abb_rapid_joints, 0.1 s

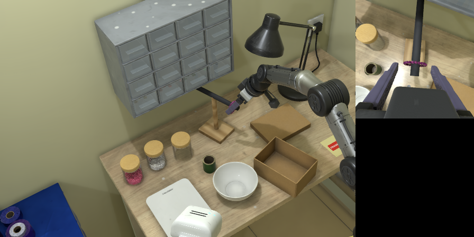R joints 7 31 16 72 25 33 -42, 636 -19 961, 51 17 -84, 31 -95 0, 65. Camera -313 610 2067, 65 -28 -71, -49 -86 -12
MoveAbsJ [6.6,31.3,16.2,72.3,24.8,32.6,-42.3], vmax, fine, tool0;
g_MoveTo 65.0;

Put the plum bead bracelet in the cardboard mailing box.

MoveAbsJ [5.9,33.8,16.5,70.7,24.6,31.1,-42.1], vmax, fine, tool0;
